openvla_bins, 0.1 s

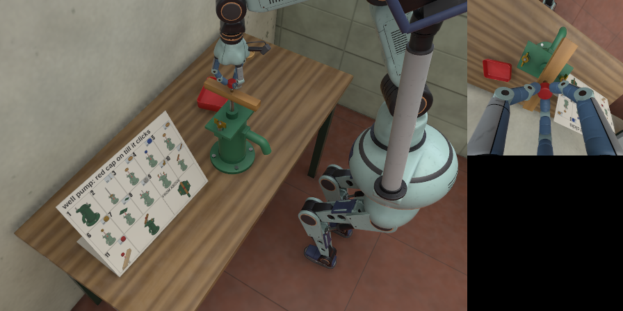R -4 -215 1176, 1 59 80, -54 68 -50, 19, tips 0 -17 146, 14 8 146, -16 10 147. Base. Camera 1897, 0 -60 -80

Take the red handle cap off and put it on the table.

129 128 120 128 128 128 7 128 128 128 128 128 128 128 128 128 128 128 128
